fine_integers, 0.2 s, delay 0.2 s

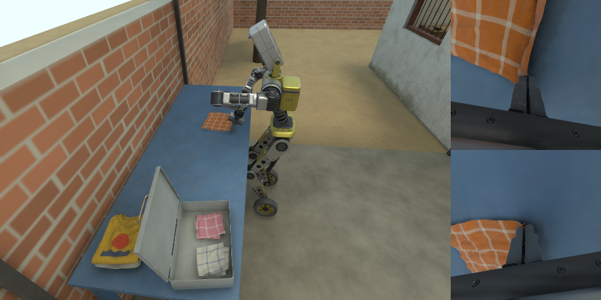R 300 -182 26, 34 0 -94, -94 0 -34, 2. L 300 41 26, 34 0 -94, -94 0 -34, 2. Base. Camera 76 1432 1013, 15 -75 -65, -98 -18 -1
30024,-18213,2612,-20328,20346,-3555,180,29980,4138,2573,-20285,20398,-3594,166,0,0,0

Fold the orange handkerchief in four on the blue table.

29554,-18159,2917,-20552,20558,-3254,3980,29524,4088,2875,-20460,20593,-3192,3966,-19,3,0
